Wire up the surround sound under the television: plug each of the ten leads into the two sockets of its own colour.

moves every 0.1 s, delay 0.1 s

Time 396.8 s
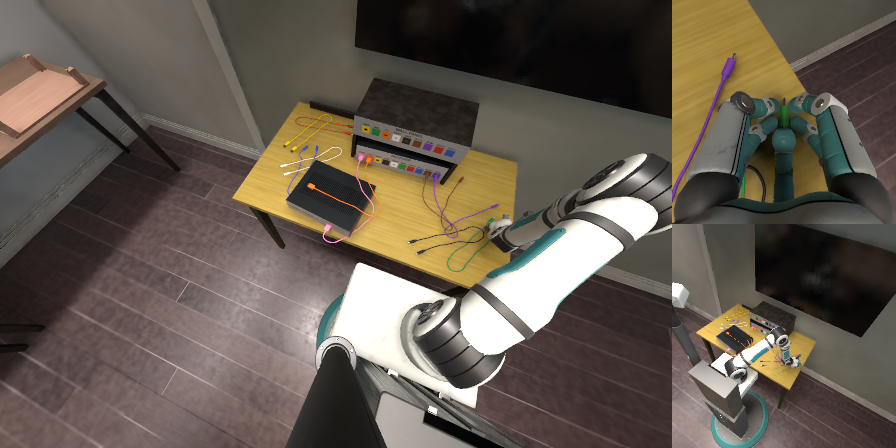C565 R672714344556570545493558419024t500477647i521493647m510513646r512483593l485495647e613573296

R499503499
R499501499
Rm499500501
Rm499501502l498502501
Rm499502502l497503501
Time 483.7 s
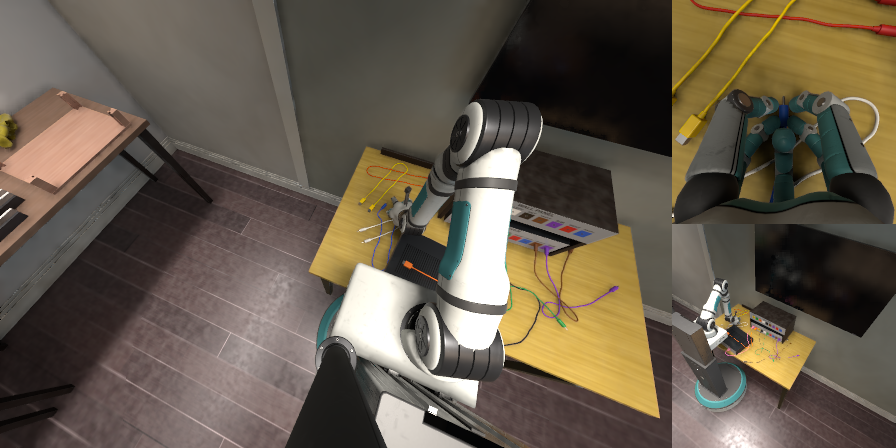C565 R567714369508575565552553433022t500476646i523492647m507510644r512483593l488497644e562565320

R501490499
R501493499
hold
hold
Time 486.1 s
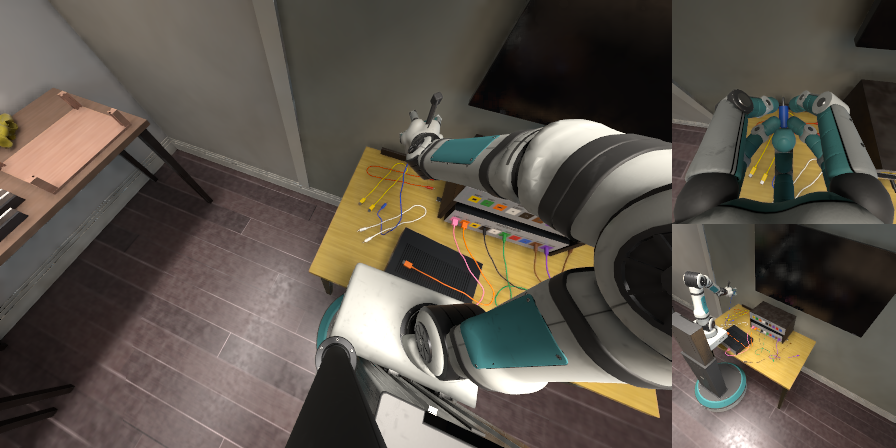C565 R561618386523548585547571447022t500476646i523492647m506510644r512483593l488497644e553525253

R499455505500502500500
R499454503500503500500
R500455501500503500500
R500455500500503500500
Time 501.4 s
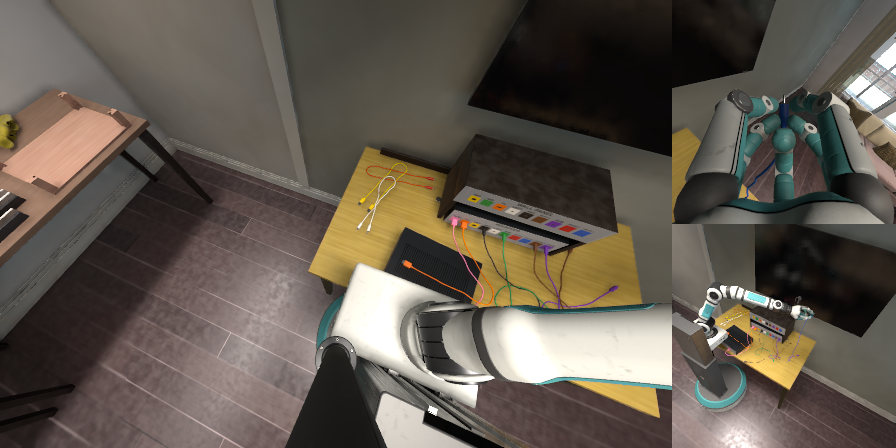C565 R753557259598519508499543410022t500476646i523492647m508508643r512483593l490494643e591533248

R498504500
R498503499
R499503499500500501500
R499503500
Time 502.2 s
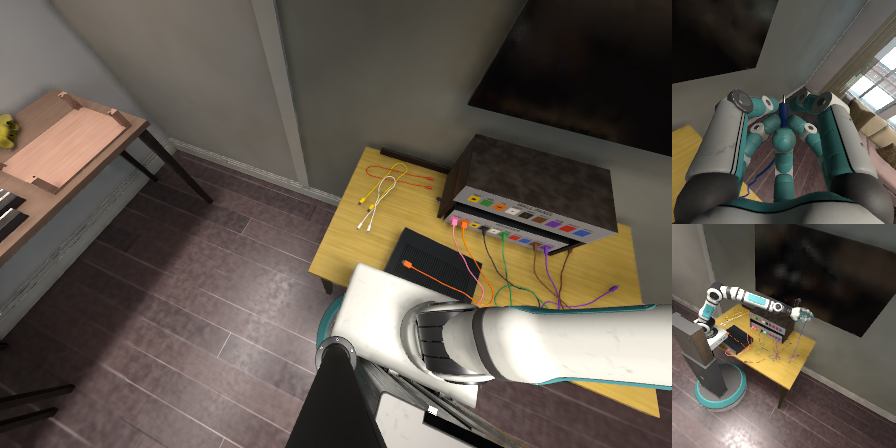C565 R753561259597520510500543410022t500476646i523492647m508508643r512483593l490494643e591533248

R498503500
R498503499
R497503500
R497504500500499500500
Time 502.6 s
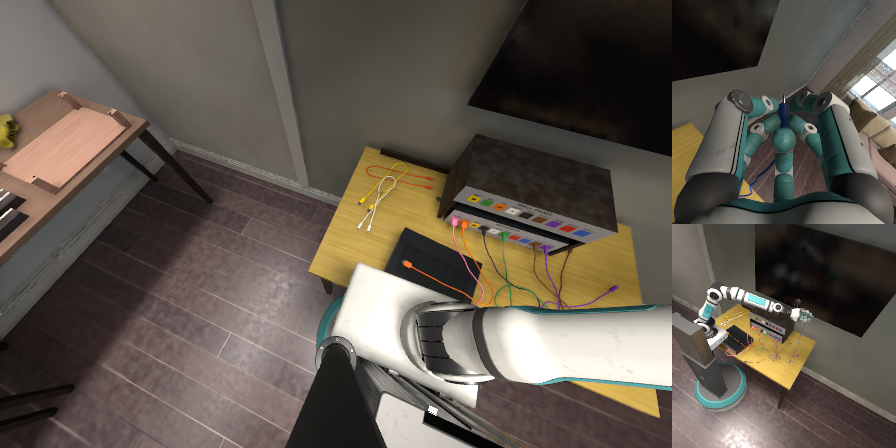C565 R753563259597521511501543410022t500476646i523492647m508508643r512483593l490494643e591533248

R498503500
R498503500500500501500
R497504500500499501500
R496506500
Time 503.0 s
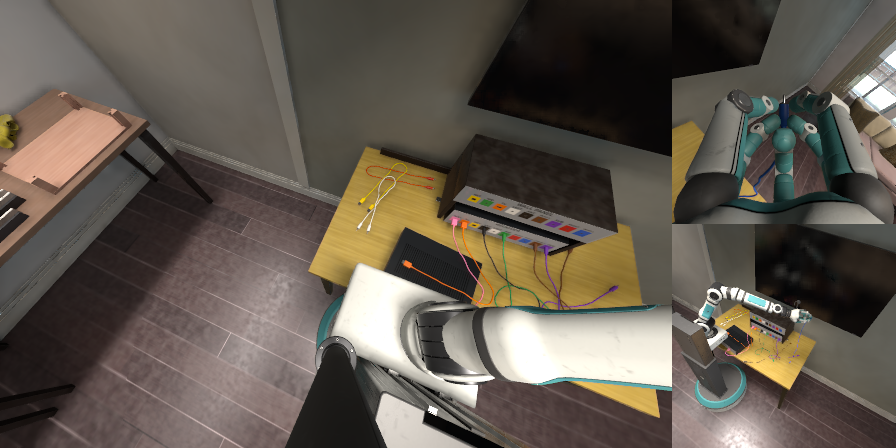C565 R752565259597522512502543410022t500476646i523492647m508508643r512483593l490494643e591533248

R495508500500499501500
R495510501500499502500
R494512501499498502500
R492514501499498502500
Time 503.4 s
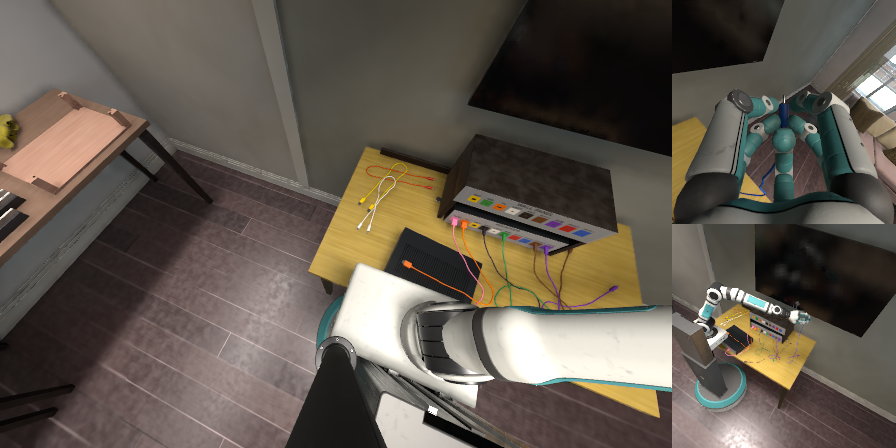C565 R751570260596524514503543410022t500476646i523492647m508508643r512483593l490494643e591533247

R488517502500498503500
R485521503500497503500
R482526504500496504500
R479530504500496505500
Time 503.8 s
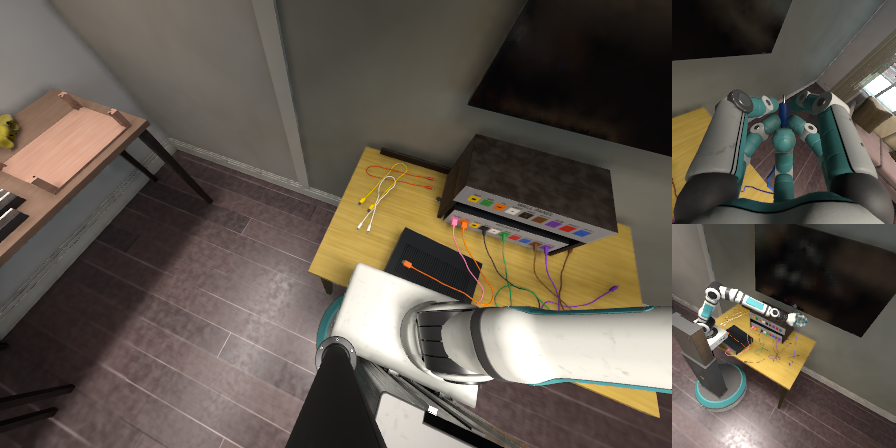C565 R745579261594529518504543410022t500476646i523492647m508508643r512483593l490494643e588532247

R475533505500496505500
R475532504499496505500
R484519503
R494506501
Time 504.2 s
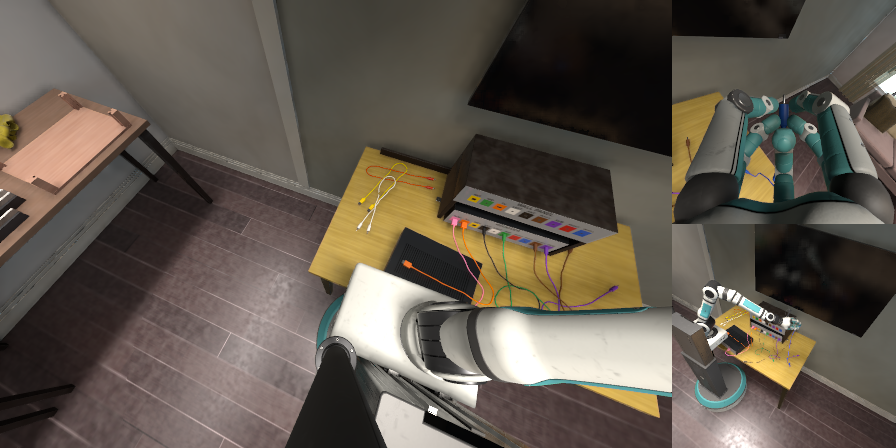C565 R736592263591535522506542410022t500476646i523492647m508508643r512483593l490494643e585531247

hold
hold
hold
hold
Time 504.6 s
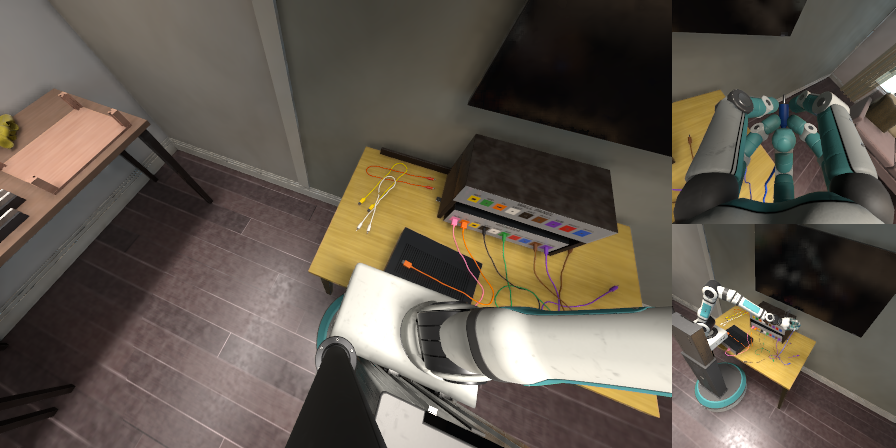C565 R736592263591535522506542410022t500476646i523492647m508508643r512483593l490494643e585531247

hold
hold
hold
R488515501500498503500
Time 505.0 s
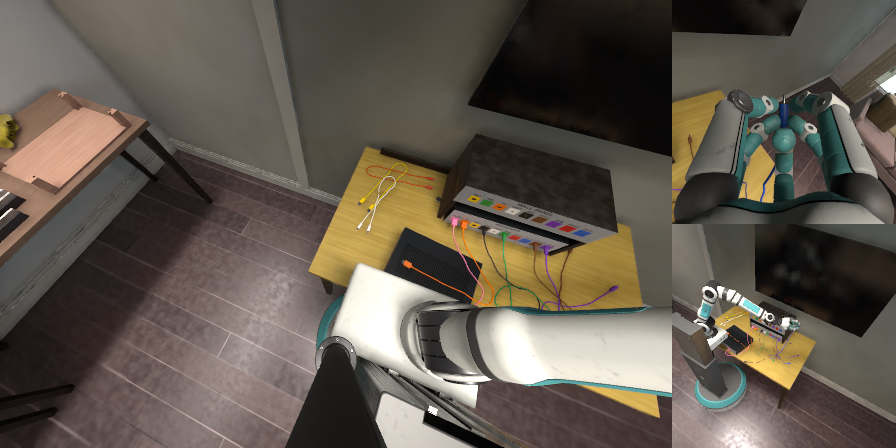C565 R736592263591535522506542410022t500476646i523492647m508508643r512483593l490494643e585531247

R478530503500496505500
R474535503499495505500
R474535502499495505500
R475536502499496506500
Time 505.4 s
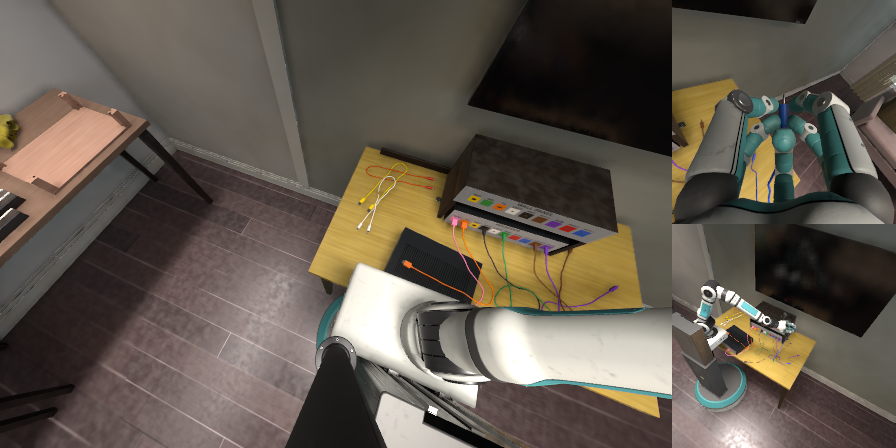C565 R726607264586542528509542410022t500476646i523492647m508508643r512483593l490494643e583530246

R477537503499496506500
R478537503499495506500
R478538503500495507500
R478537504500496507500
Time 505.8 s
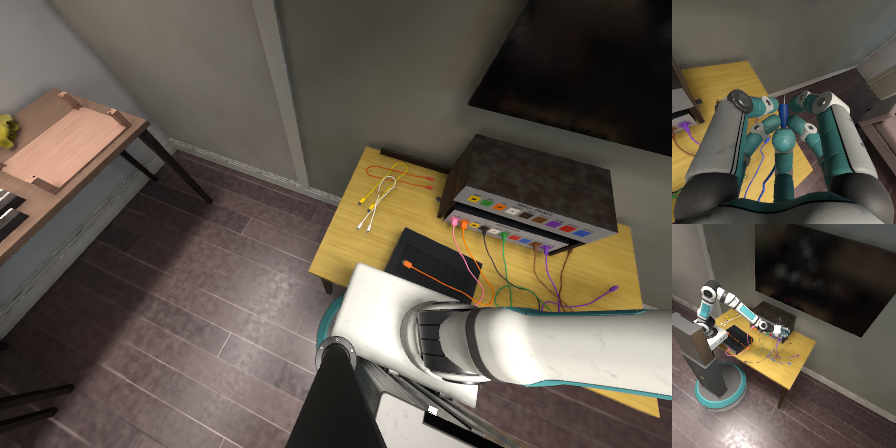C565 R716623265580550533511542410022t500476646i523492647m508508643r512483593l490494643e585530246

R478537506500496507500
R478537508500495507500
R478537509500494507500
R479536511500494506500
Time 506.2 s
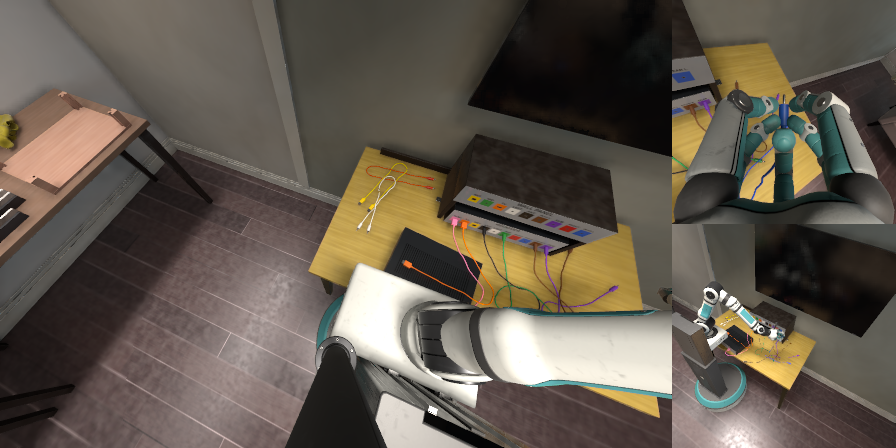C565 R706640269572558539513543411022t500476646i523492647m508508643r512483593l490494643e589532246

R480535513501494506500
R480534516501493507500
R481534518501492507500
R481533521501492506500
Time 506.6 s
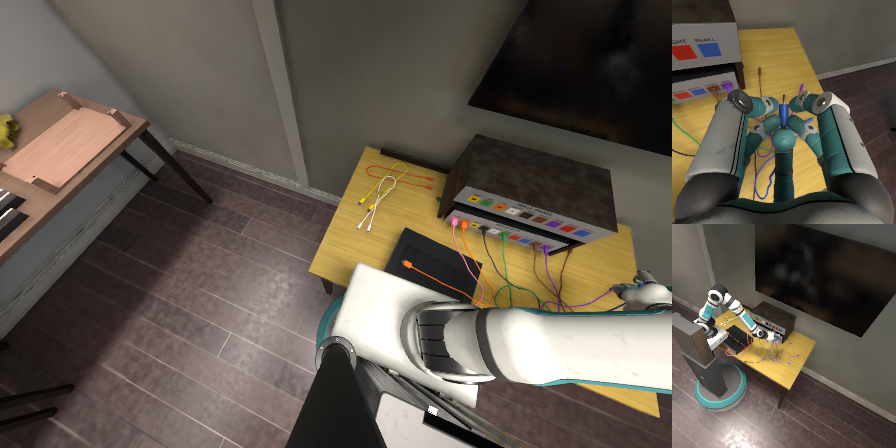C565 R698656276562564546518546413022t500476646i523492647m508508643r512483593l490494643e596536246

R482533522501492506500
R483532524502492506500
R483531525502491506500
R483530525502491506500
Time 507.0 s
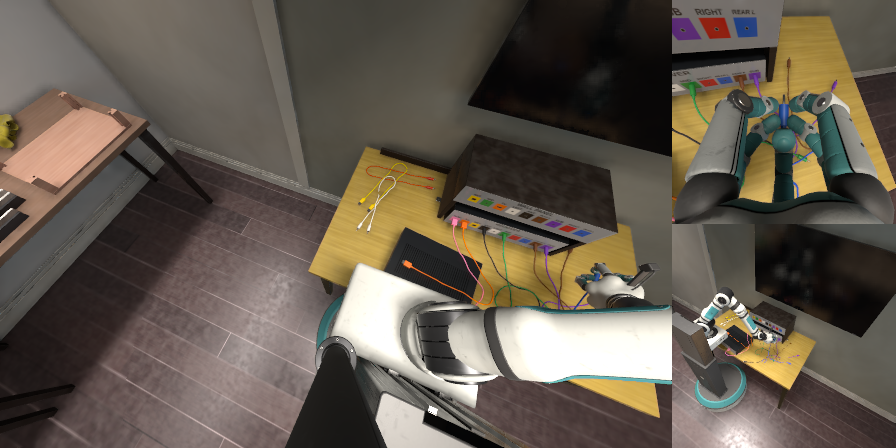C565 R690670286550567555524550417022t500476646i523492647m508508643r512483593l490494643e605542249

R484530525502492506500
R485530526502492506500
R486531526502492505500
R487531526502492504500
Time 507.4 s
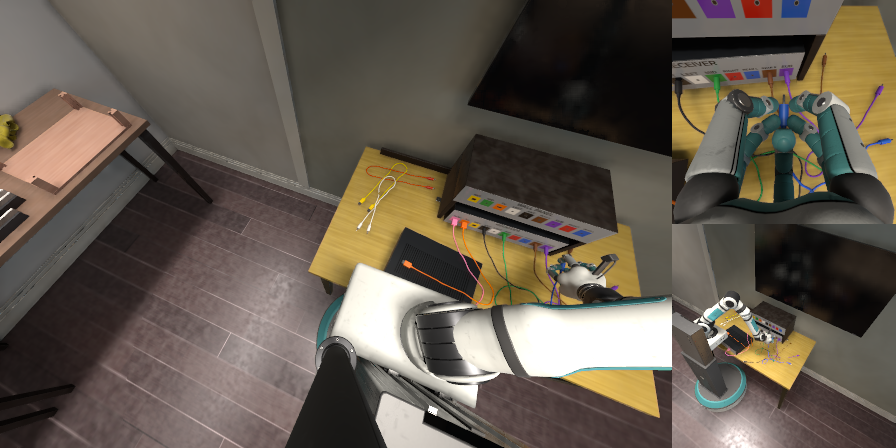C565 R683684298536570562530554421022t500476646i523492647m508508643r512483593l490494643e614550254

R488532527502493504500
R492531527502494503500
R495530527501494503500
R498526523
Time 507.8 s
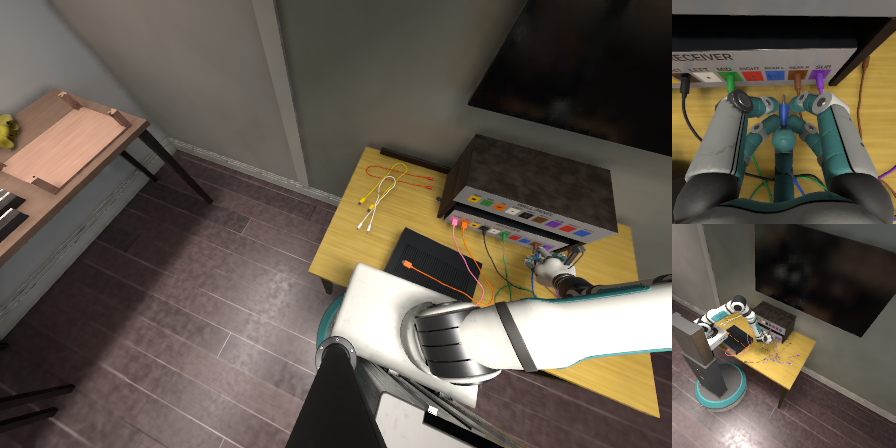C565 R679698310526570567535558426022t500476646i523492647m508508643r512483593l490494643e623561260

R500520517501498500500
R500510509501499500500
R500502502
hold
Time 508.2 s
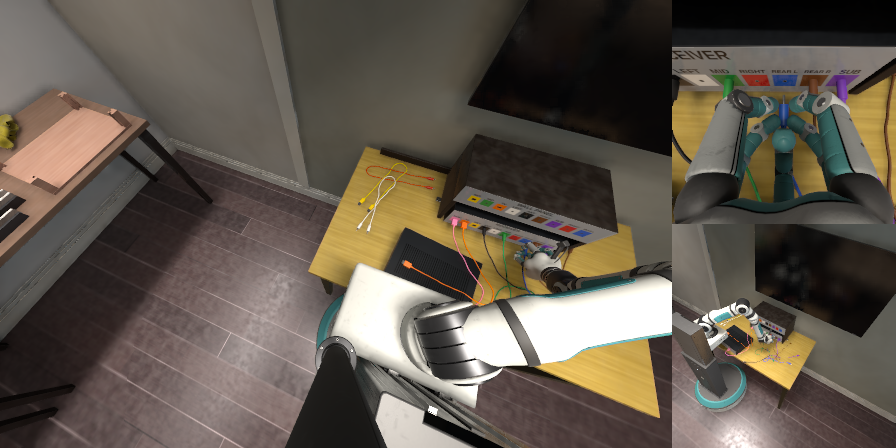C565 R679704315524570568535558427022t500476646i523492647m508508643r512483593l490494643e626567263

hold
hold
hold
hold
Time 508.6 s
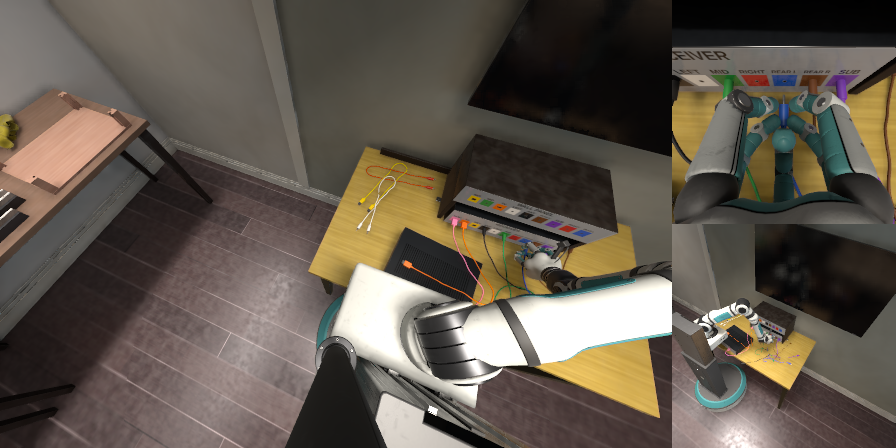C565 R679704315524570567535558427022t500476646i523492647m508508643r512483593l490494643e626567263

hold
hold
hold
R500499499
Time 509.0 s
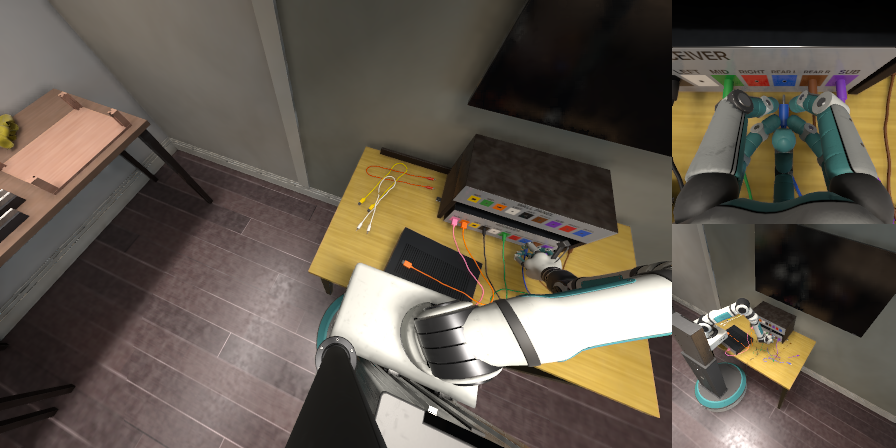C565 R679704315524570567535558427022t500476646i523492647m508508643r512483593l490494643e626566263

hold
hold
hold
hold
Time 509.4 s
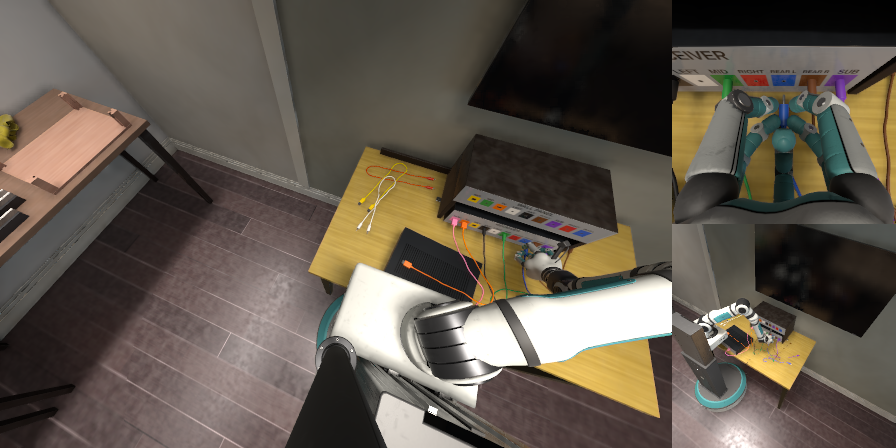C565 R680704315524570567535558427022t500476646i523492647m508508643r512483593l490494643e626567263

hold
hold
hold
hold
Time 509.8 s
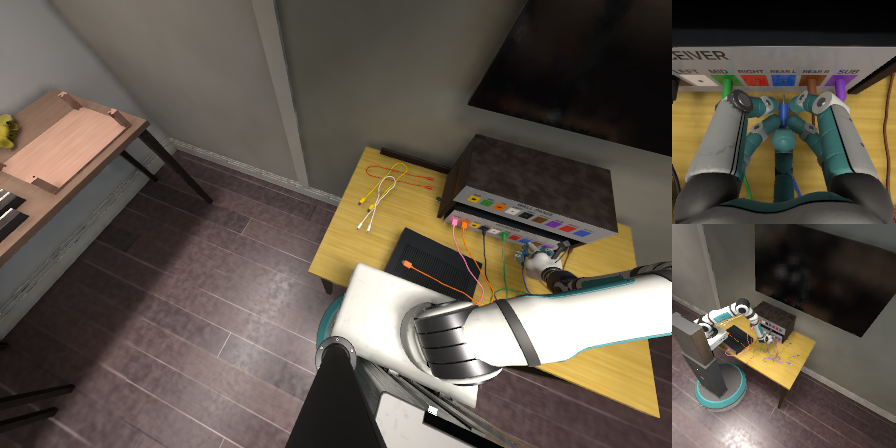C565 R680704315524570567535558427022t500476646i523492647m508508643r512483593l490494643e626567263

hold
hold
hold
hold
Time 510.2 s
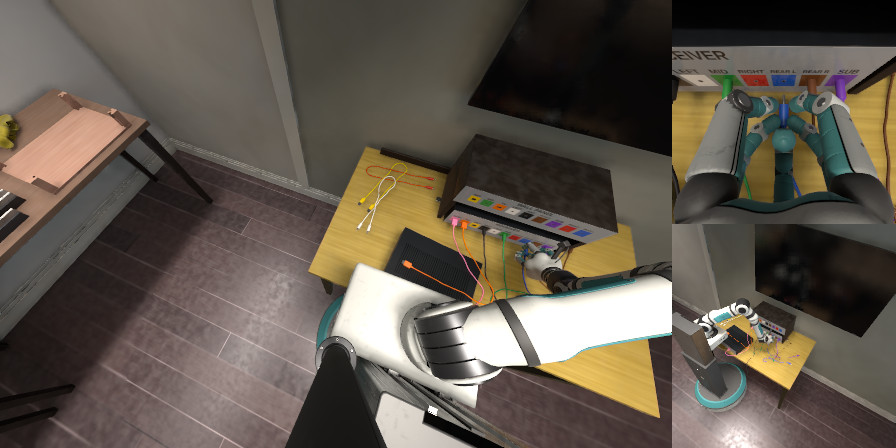C565 R680704315524570567535558427022t500476646i523492647m508508643r512483593l490494643e626567263

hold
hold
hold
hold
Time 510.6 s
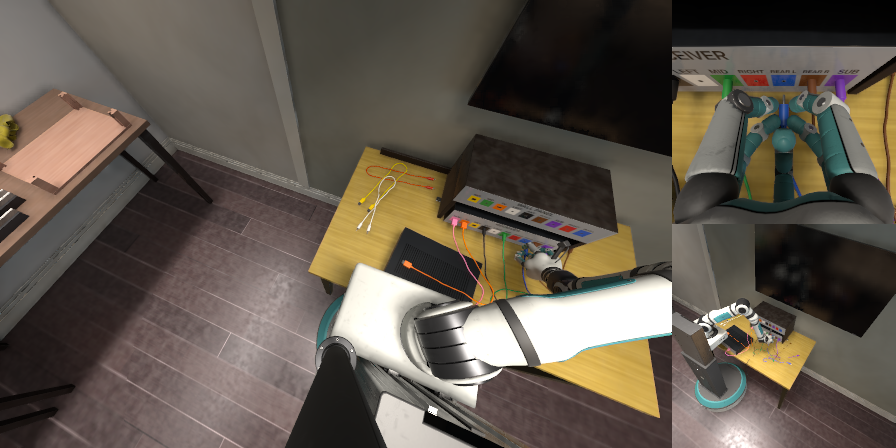C565 R680704315524570567535558427022t500476646i523492647m508508643r512483593l490494643e626567263

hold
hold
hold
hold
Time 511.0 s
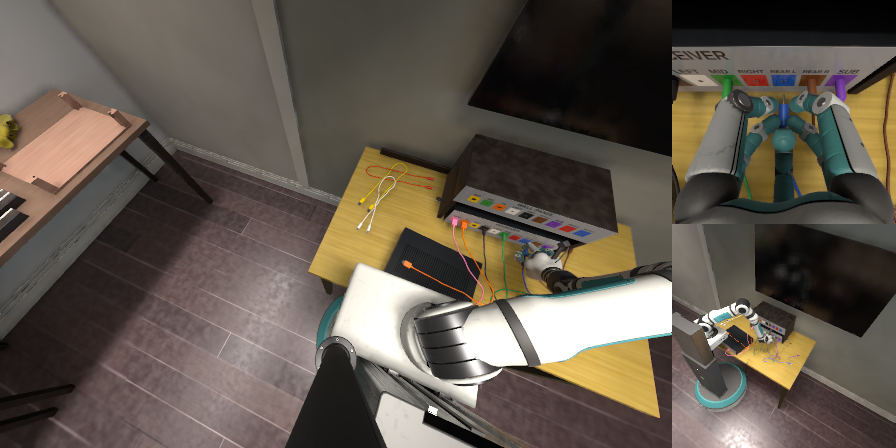C565 R680704315524570567535558427022t500476646i523492647m508508643r512483593l490494643e626567263

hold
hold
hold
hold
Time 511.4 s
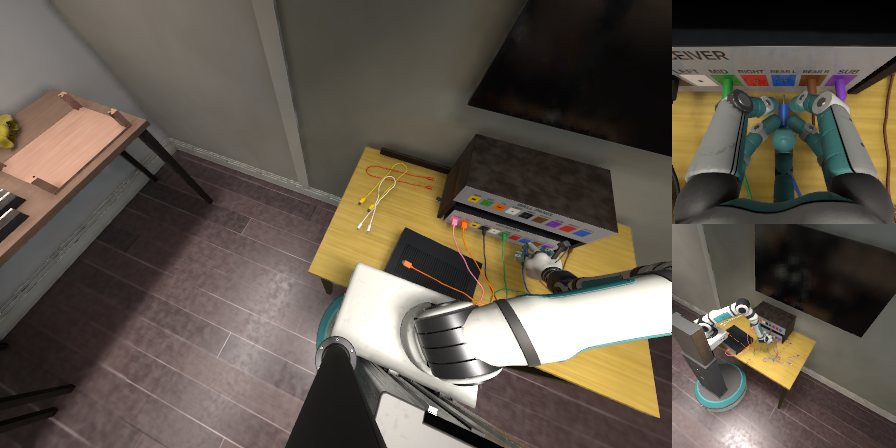C565 R680704315524570567535558427022t500476646i523492647m508508643r512483593l490494643e626567263

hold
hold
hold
R499499501499500500500
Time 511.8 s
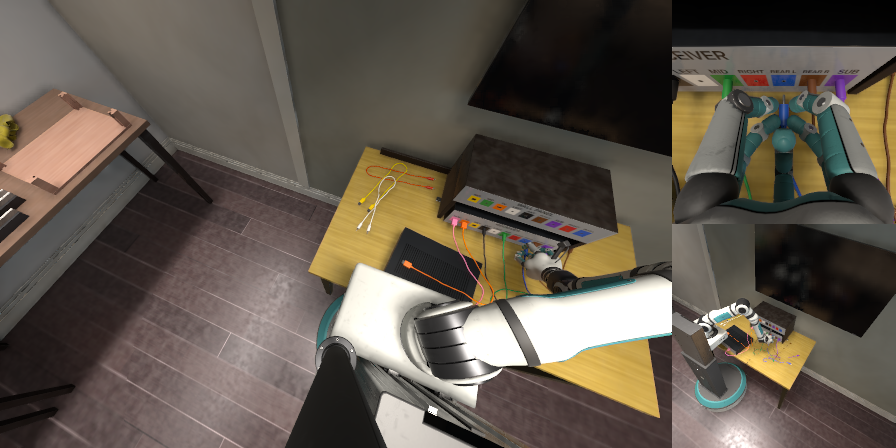C565 R680704315524570567535558427022t500476646i523492647m508508643r512483593l490494643e626567263

R501500508493500502500
R504501515489500504500
R504501514492500503500
R502500507
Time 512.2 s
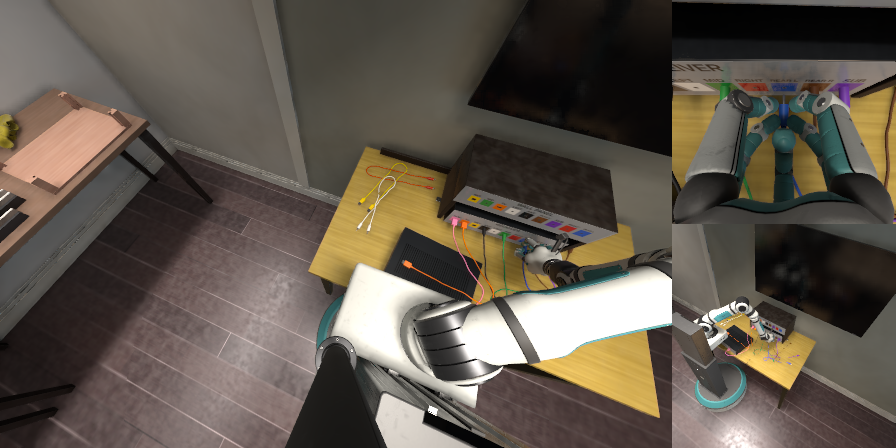C565 R681705319522578559533551421022t500476646i523492647m508508643r512483593l490494643e624565268

R501499504499500500500
R501498504
R500499503
R499499501
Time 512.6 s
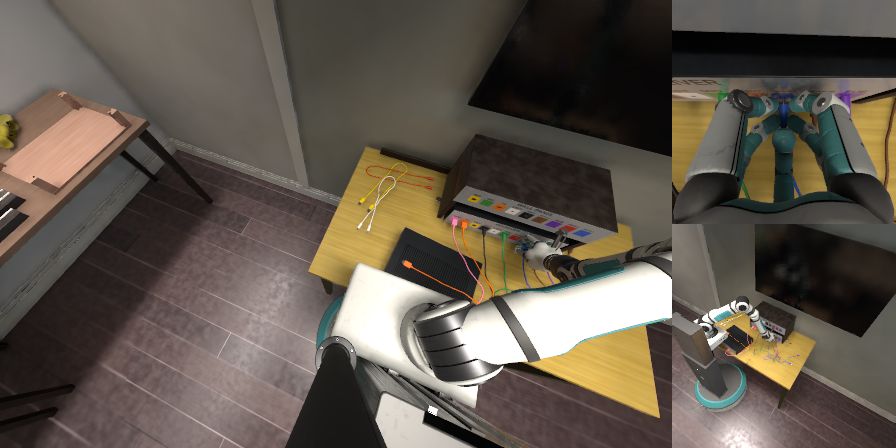C565 R682705321521578559533551420022t500476646i523492647m507508643r512483593l490495643e624566270

hold
hold
hold
R501498503
R502498506
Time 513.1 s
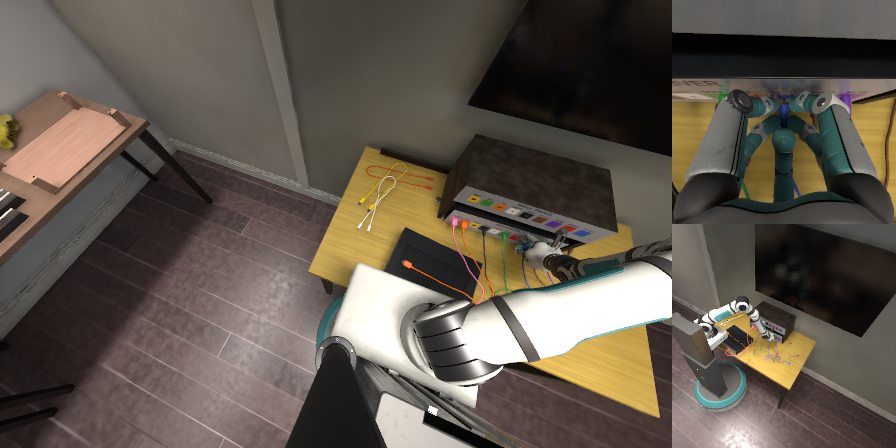C565 R682705321521578559533551420022t500476646i523492647m507508643r512483593l490495643e624566270

R502498508
R502498508
R502498507i503497501
Ri506494502
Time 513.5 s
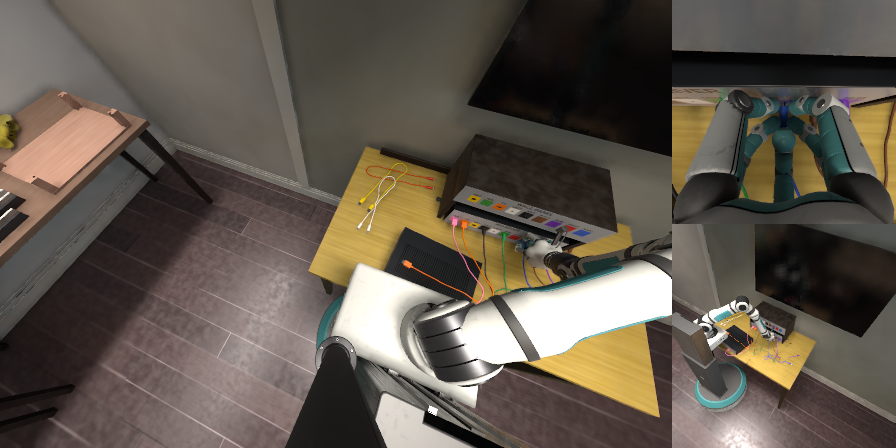C565 R683705323522578559533551420021t500477646i520495645m506509644r512483593l489496644e624566271

R501500504i509491503
R500500502t500497502i511489504
Ri514486505
hold
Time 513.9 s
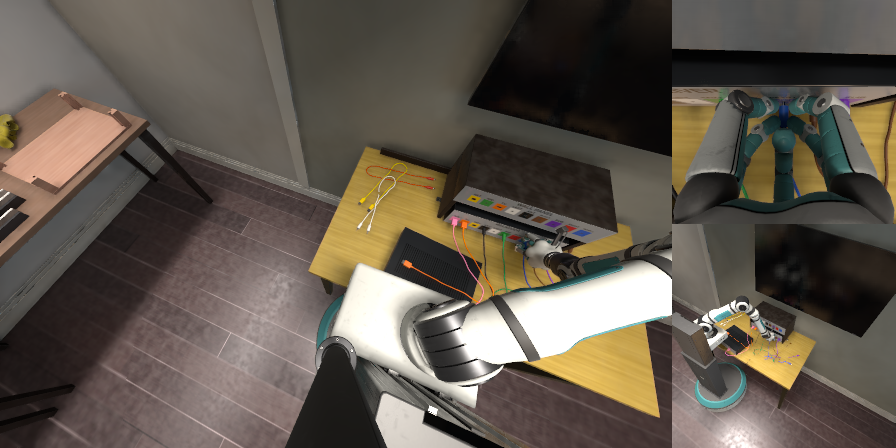C565 R682705323522578559533551420021t500476647i522494646m507509643r512483593l489495644e624566271

hold
Rt500499500i501499500
Rt500500499
Rt500501498
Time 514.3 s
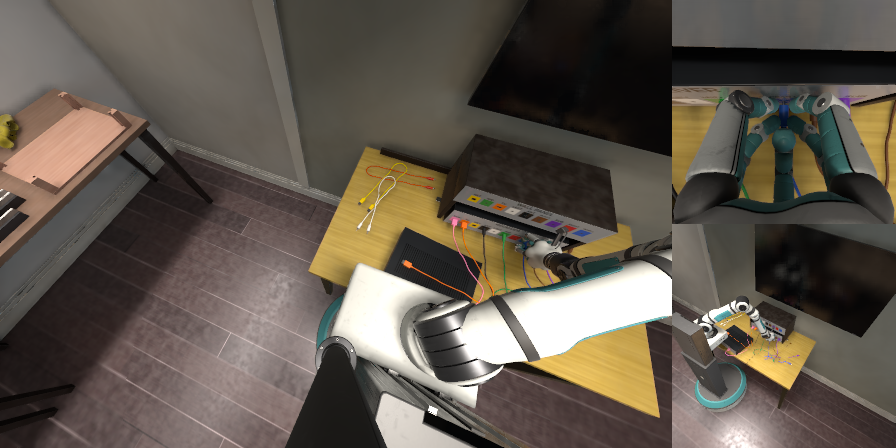C565 R683705323522578559533551420021t500477646i521494646m507509643r512483593l489496644e624566271

Ri504496501
Ri506493502
Rt500501501i505495502m502503499l496499499
Rm505506500l492498500
Rt500500502m505506500
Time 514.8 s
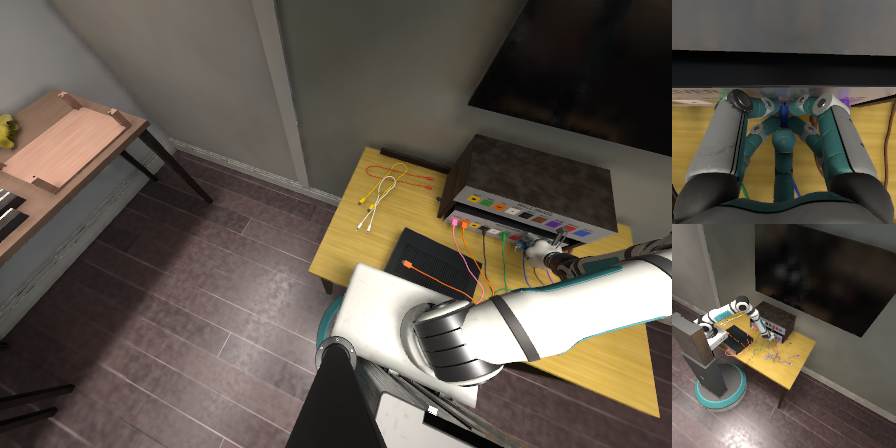C565 R683705323522578559533551420022t500478646i521495645m508511643r512483593l487495643e624566271

Rm505507499l492497499
Rt500500501m503504499l496498499
Ri506494503m501502500l499499499
hold
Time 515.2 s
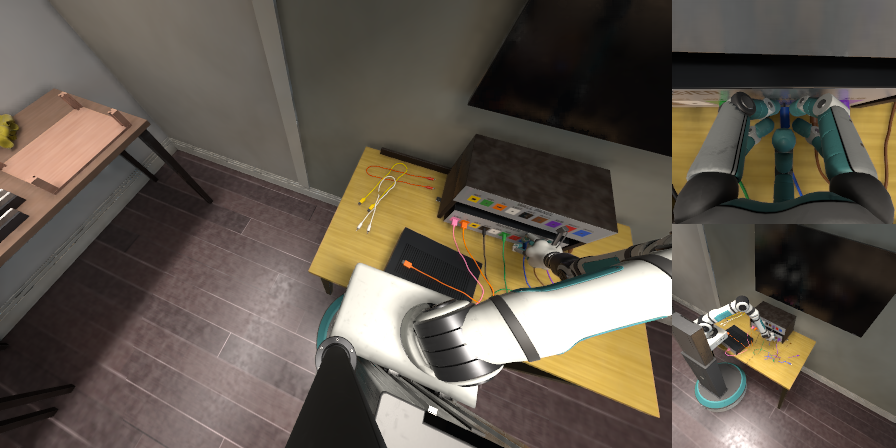C565 R683704323522578559533551420025t500479646i521496645m511515641r512483593l480493642e624566271

hold
hold
hold
R497502493506499498500
R495504485512500495500
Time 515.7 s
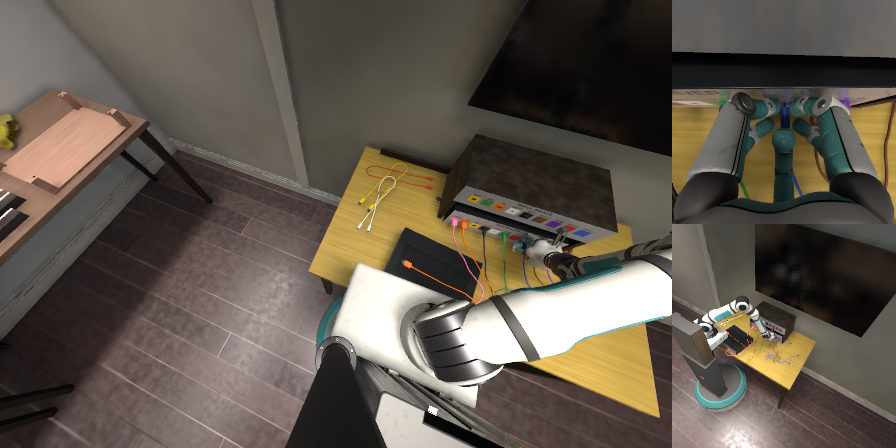C565 R683704323522577560533552421025t500479646i521496646m511515642r512483593l481493642e625566269

R496503486t500499500i498502499m499500501l501501501
R498500493503500499500i496503498m498499502l504502501
Ri496503499m497497502l506502501
Ri498500500l505502501
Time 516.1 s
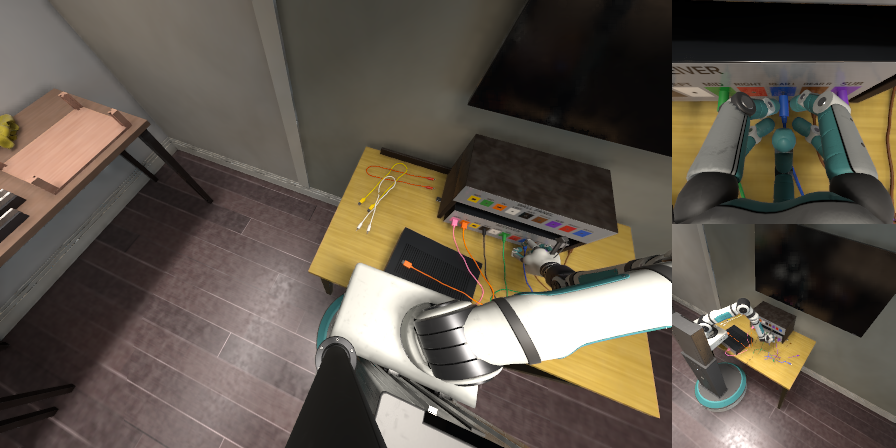C565 R681705319525570567535558427025t500478647i522493646m511514643r512483593l482494643e627568266

Rm498500502l502501502
Rm499501502l500500503
Rl499500502
hold
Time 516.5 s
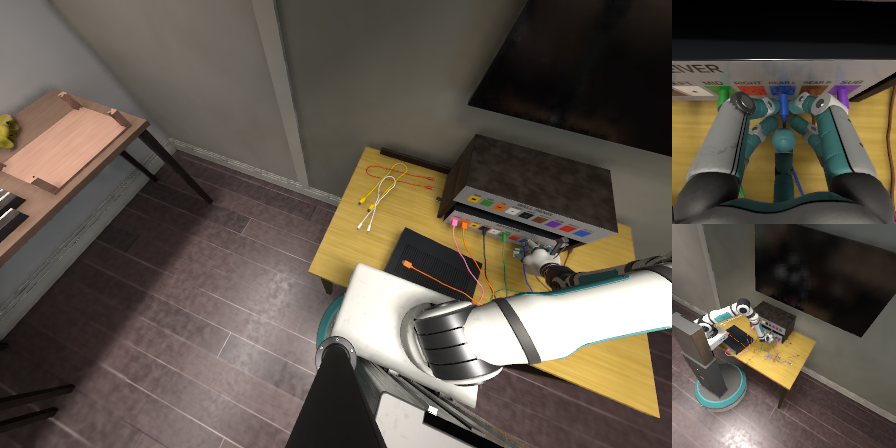C565 R681705319525570567535558427024t500478647i521493647m510513646r512483593l485495646e627568266

hold
R500500500
hold
R499499500
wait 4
R499500500
hold
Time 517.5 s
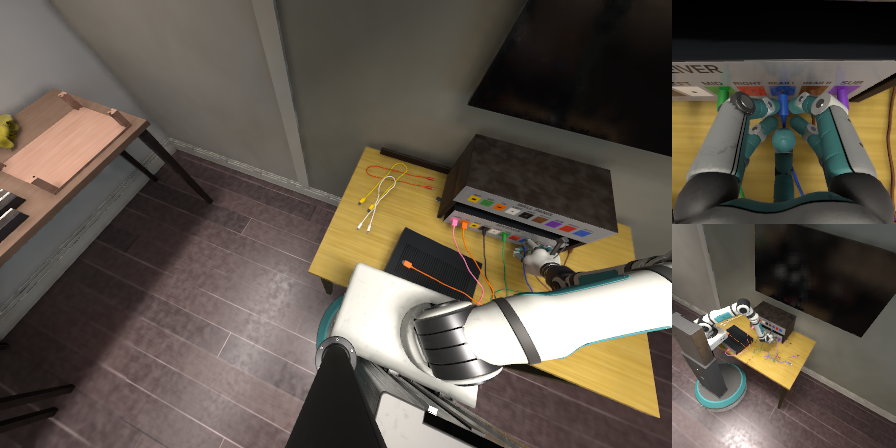C565 R682706319525570567535558427024t500478647i521493647m510513646r512483593l485495646e627569266

hold
Rm498497500l504501500
Rm491488493l514505493
R499499500m491488492l514505492
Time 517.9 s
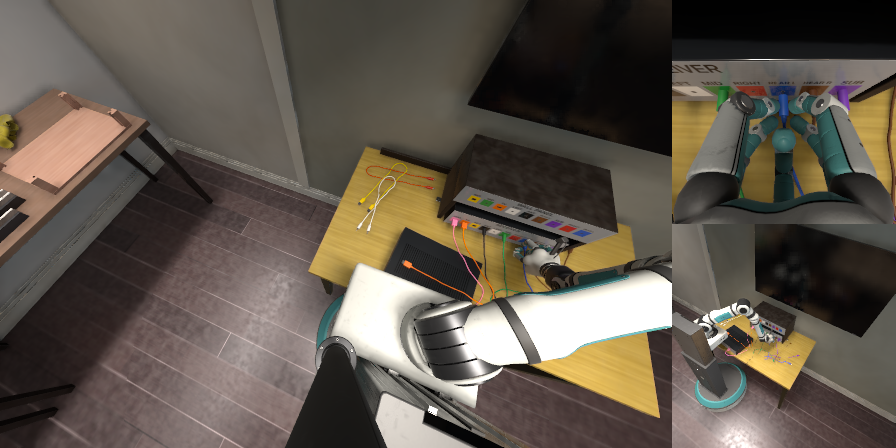C565 R682706319525570567535558427021t500478647i521493647m508510645r512483593l488496645e627569266

Rm491488491l515505491
Rm490488489l515506489
hold
hold
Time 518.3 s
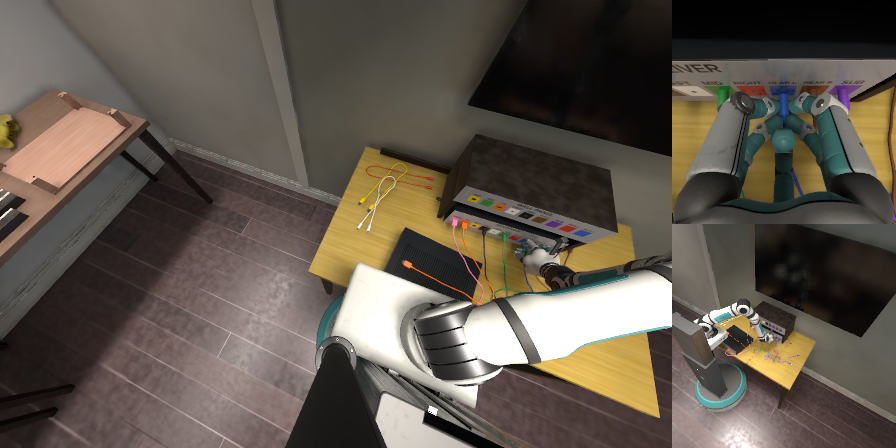C565 R681706319525570567535558427019t500478647i521493647m507506643r512483593l493496643e627569266

Rm489490490l513507490
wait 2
R499498502
R499498504
R500498506
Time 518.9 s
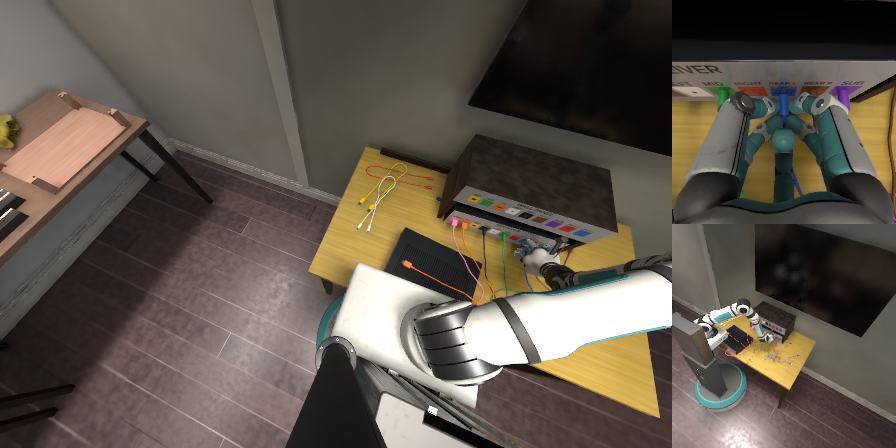C565 R681706319525570567535558427019t500478647i521493647m506506643r512483593l493497643e627568266

R502498509
R503497511
R503497512
R504496512
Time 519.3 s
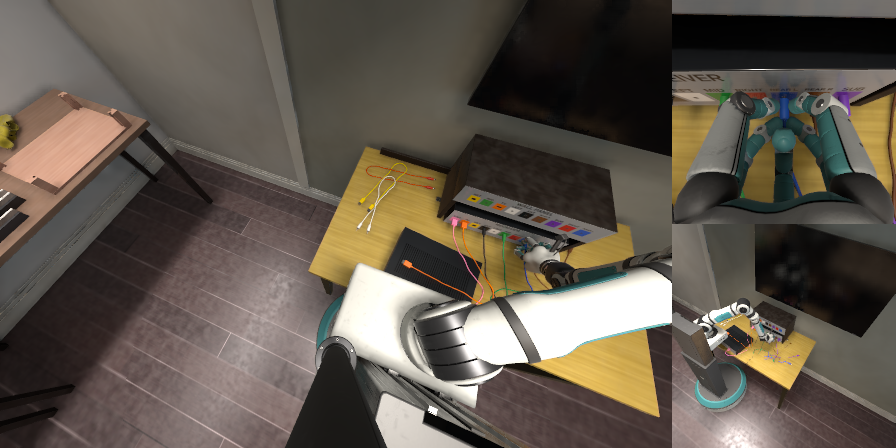C565 R682705322525570567535558426020t500478647i521493647m504510643r512483593l491500643e626568268

R504496512
R503496510
hold
hold
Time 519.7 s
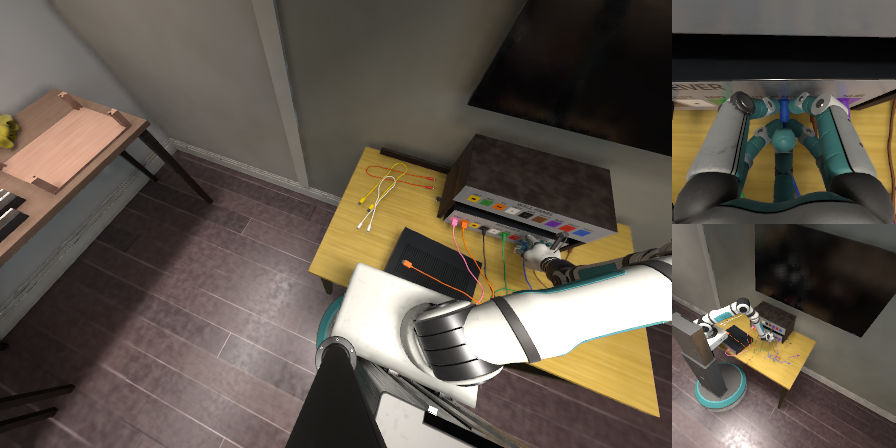C565 R682704323525570567535558426021t500478647i521493647m502512643r512483593l489502643e626568269

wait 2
R501499503
R499500499
R498501497
R498502496
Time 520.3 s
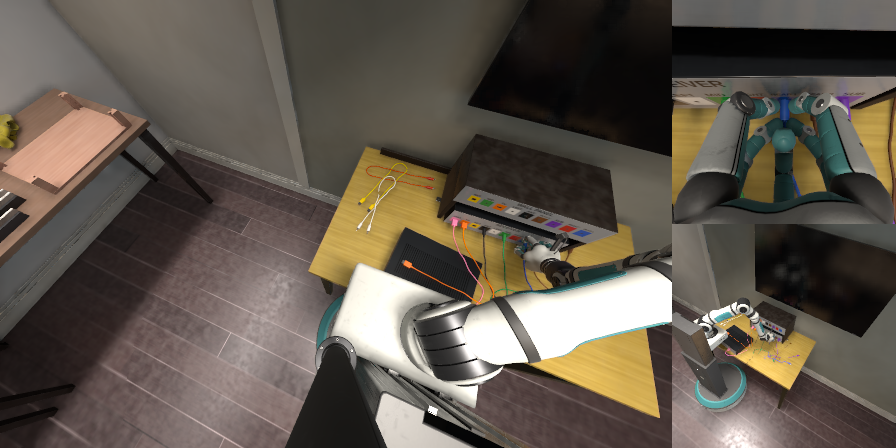C565 R682705321525570567535558427020t500478647i521493647m505509643r512483593l491499643e626568268

R498501497
Rl514506490
Rm489490490
Rl513508490
Rm501502498l497499499
Rm505506500l492497500
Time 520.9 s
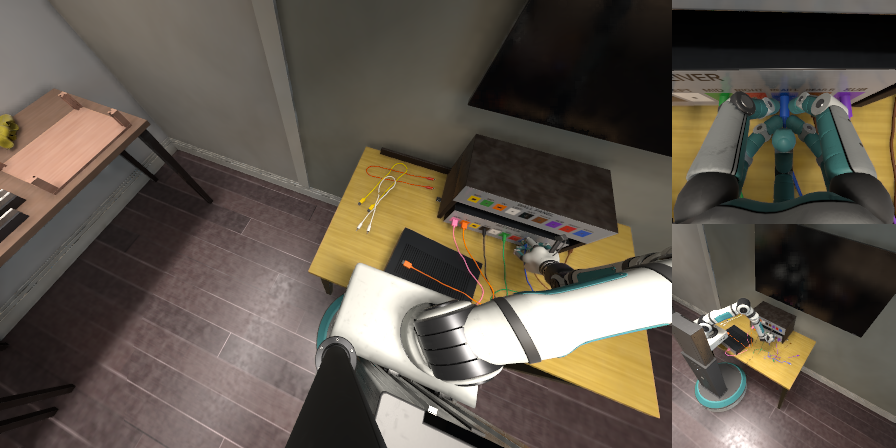C565 R682706321525570567535558427019t500478647i521493647m506507643r512483593l493497643e627569267

Rm505506500
Rm505506500l492497500
Rm502505502l494499503
Rm500502503l498500503
